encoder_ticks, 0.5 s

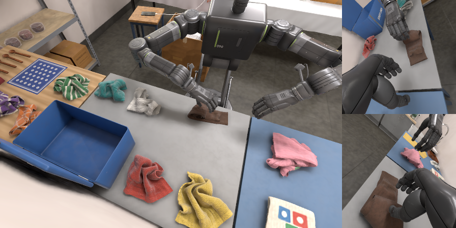R joints 84 47 -75 109 103 -52 -29, 457 -56 857, 3 21 -98, 12 97 21, 44, tips 15 19 124, 21 77 125, 4 78 125, -12 78 122, -28 80 109. L joints 96 58 -72 104 109 -72 -29, 478 190 927, 0 0 -100, -26 97 0, 55, tips 14 -12 125, 21 -82 125, 4 -82 126, -13 -82 122, -28 -85 109. Torso joints 181. Base. Camera 964 -108 1514, -53 -14 -84, -25 97 0
3001,2585,1198,3292,3219,1453,1713,44,15,19,124,21,77,125,4,78,125,-12,78,122,-28,80,109,3137,2710,1226,3237,3292,1230,1714,55,14,-12,125,21,-82,125,4,-82,126,-13,-82,122,-28,-85,109,181,0,0,2048

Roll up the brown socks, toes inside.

2922,2674,1235,3319,3266,1515,1631,46,15,16,124,21,78,125,4,77,125,-12,77,122,-27,79,109,3137,2710,1226,3237,3292,1230,1714,55,15,-11,125,21,-82,125,4,-82,126,-12,-83,122,-28,-85,109,181,0,0,2048
